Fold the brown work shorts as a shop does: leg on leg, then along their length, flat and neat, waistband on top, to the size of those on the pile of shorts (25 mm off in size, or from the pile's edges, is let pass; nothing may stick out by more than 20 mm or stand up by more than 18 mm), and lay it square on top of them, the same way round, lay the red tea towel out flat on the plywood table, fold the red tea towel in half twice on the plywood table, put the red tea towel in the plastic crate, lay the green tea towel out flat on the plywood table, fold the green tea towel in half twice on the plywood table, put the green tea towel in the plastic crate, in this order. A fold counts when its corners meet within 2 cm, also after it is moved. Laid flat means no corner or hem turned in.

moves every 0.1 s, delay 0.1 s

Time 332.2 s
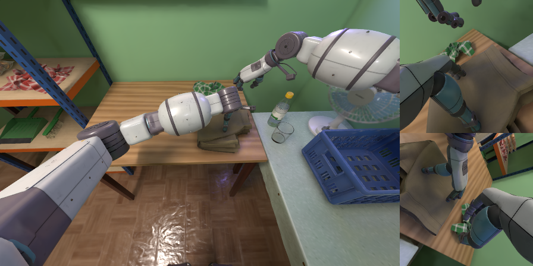C551 R560604407515587548401516502034t521530653i530585654m506586654e643543294 L533639382500600502500502400119t521514652i530371654m506370654e424595315 E500552

L504505500t501499500i500495498
L505504500
L505504500
L505505500t504498501m501501501
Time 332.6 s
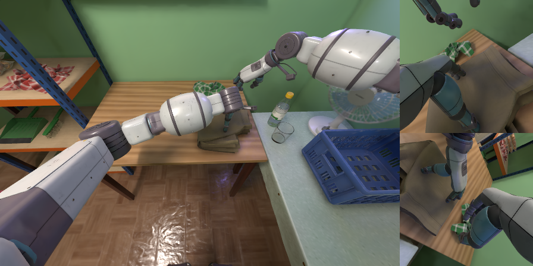C551 R560604407515587548401516502034t521530653i530585654m506586654e643543294 L535639382500600502501502400119t519515651i529370653m505370654e425595315 E500552

L505505500
L506504500t505498501i501496498m502501501
L506505500t506497501
L505505500
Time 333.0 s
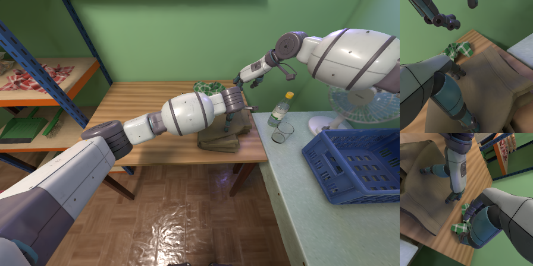C551 R560604407515587548401516502034t521530653i530585654m506586654e643543294 L536639383500600502501502400119t519515651i530370653m505369655e427595315 E500552

Lt506497501i501496498m502501500
Lt506496501
Lt506495501
Lm502502500
Lt505495501
Lt504497500i501495497
Li501494497
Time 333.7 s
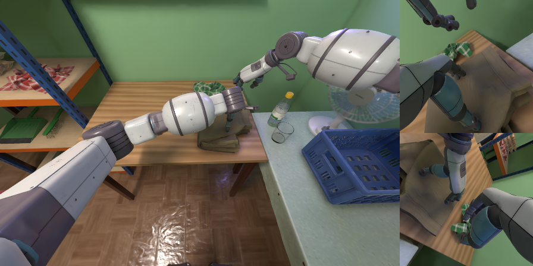C551 R560604407515587548401516502034t521530653i530585654m506586654e643543294 L536639382500600502501502400119t523511652i530371654m506369654e427595315 E500552

hold
Lt503497501i501493497m501502501
Lt502497501
hold
Li500494497
Lt502496501i500494497
Li500494497
Lt501496501
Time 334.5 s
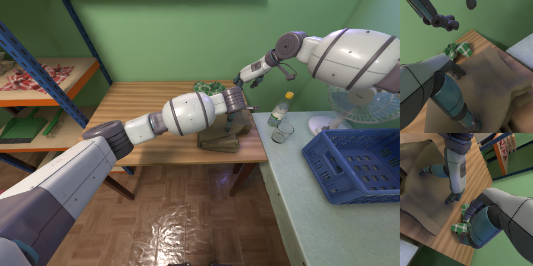C551 R560604407515587548401516502034t521530653i530585654m506586654e643543294 L537639382500600502501502400119t523511651i530368653m506369654e427595315 E500552

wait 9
Lm501503501
hold
Lt501496501
hold
L502505501
L504505501m500503501
L506505501
L506505501t502496501
L507506500m502502500
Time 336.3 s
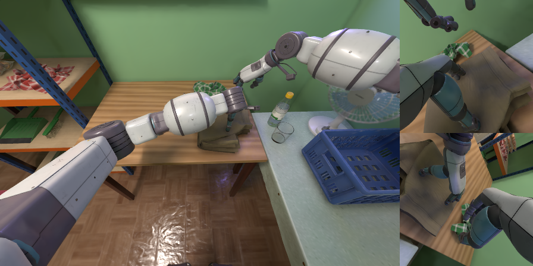C551 R560604407515587548401516502034t521530653i530585654m506586654e643543294 L538639383500600502501502400119t521511651i530368653m505370655e428595316 E500552

L507505500
L507505500t504497501
L507505501t505497501
L507505500t506497501m503501501
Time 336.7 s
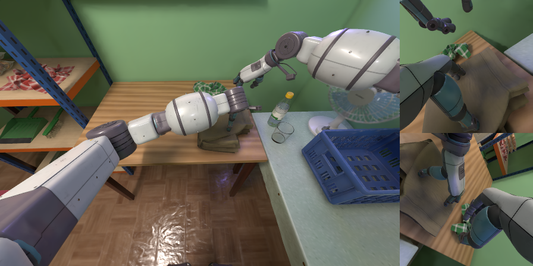C551 R560604407515587548401516502034t521530653i530585654m506586654e643543294 L539639383500600502501502400119t519511651i530368652m505371654e430595316 E500552

L507505500
L506505500t507498501
Lm502501500
L503506500m502500500
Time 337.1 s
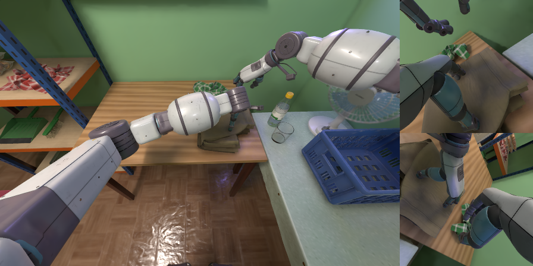C551 R560604407515587548401516502034t521530653i530585654m506586654e643543294 L541639383500600502501502400119t520510651i530368652m506370655e432595316 E500552

hold
Li501496498
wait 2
Lm503500501
hold
Li500495497
Lm502500500
hold
L502505500
L501503500t505498501
L499503500
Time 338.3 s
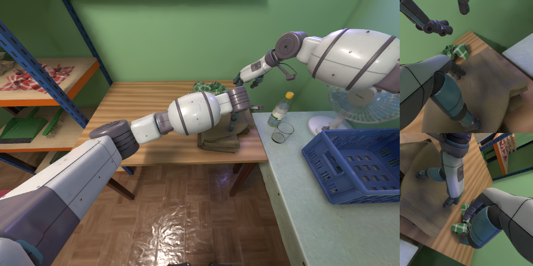C551 R560604407515587548401516502034t521530653i530585654m506586654e643543294 L541639383500600502501502400119t522510651i530368653m506370655e432595316 E500552

L497502500m501500500
L494503500
L492503500t503499500
L490502500t501499500i500498499m499500500
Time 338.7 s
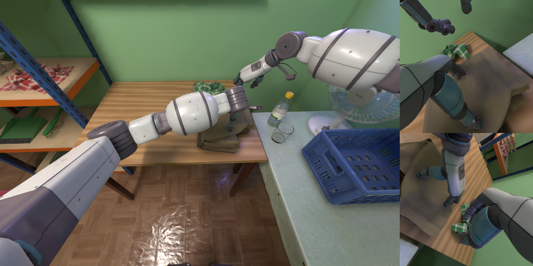C551 R560604407515587548401515502034t521530653i530585654m506586654e643543294 L539638383500600501500501400119t526510652i530368653m508369654e430595316 E500552

L489503500i500499499
L489503500t498499500i500499499m498501500
L489503500t497499500
L488503500t497498500
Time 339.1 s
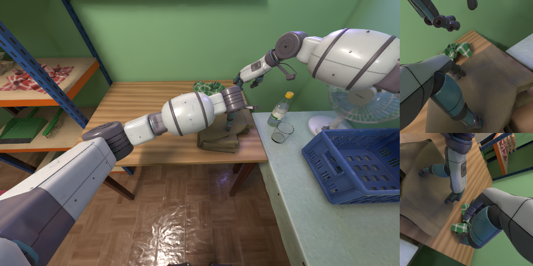C551 R560604407515587548401515502034t521530653i530585654m506586654e643543294 L536638382501600502500502400118t527509652i530371654m507370654e427596315 E500552

L488503499t497498500m498500500
L488503499t496499500
L488503500t496499500
L489503500t496499500i500494497
